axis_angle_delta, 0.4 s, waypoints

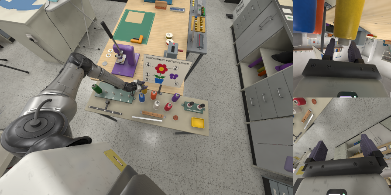R 384 -347 603, 0 0 -100, 0 -100 0, 94. L 511 310 135, 77 -34 -54, 40 92 0, 39. Base. Head 39 69. Camera 203 35 895, 28 23 -93, 63 -77 0

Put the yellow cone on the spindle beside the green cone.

left position: 0.0 0.0 0.0; rotation: 0.76 -0.27 0.59 0.1; gripper: 2.9
base: 0.0 0.0 0.0
